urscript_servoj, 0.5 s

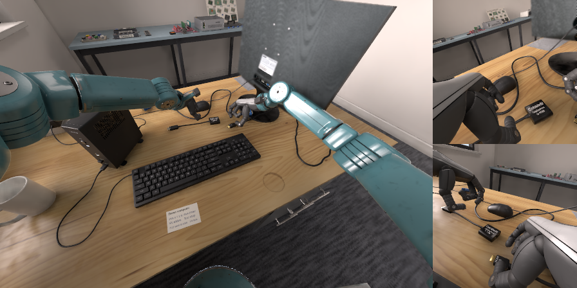R joints 79 29 -54 62 85 -56 8, 698 -129 32, -18 50 -85, 94 34 0, 20, tips 17 22 106, 17 71 108, 6 44 74. L joints 116 12 -122 67 77 -28 89, 731 14 57, 5 -47 -88, -99 -11 0, 18, tips 17 -24 107, 17 -70 108, 7 -43 74. Torso joints 145. Base. Camera 222 -8 442, 65 -7 -75, -10 -99 0
servoj([1.3723, 0.4985, -0.9381, 1.0880, 1.4853, -0.9813, 0.1454]) # right
rq_move(203) # right
set_thumb([0.017, 0.022, 0.106]) # right
set_index([0.017, 0.071, 0.108]) # right
set_middle([0.006, 0.044, 0.074]) # right
servoj([2.0266, 0.2146, -2.1314, 1.1720, 1.3458, -0.4887, 1.5461]) # left
rq_move(207) # left
set_thumb([0.017, -0.024, 0.107]) # left
set_index([0.017, -0.070, 0.108]) # left
set_middle([0.007, -0.043, 0.074]) # left
set_torso([0.145])
set_base([0.000, 0.000, 0.0000])

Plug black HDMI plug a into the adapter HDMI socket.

servoj([1.3152, 0.4805, -0.9396, 1.0616, 1.4567, -0.9136, 0.1355]) # right
rq_move(207) # right
set_thumb([0.017, 0.023, 0.106]) # right
set_index([0.017, 0.070, 0.108]) # right
set_middle([0.006, 0.044, 0.075]) # right
set_base([0.000, 0.000, 0.0002])
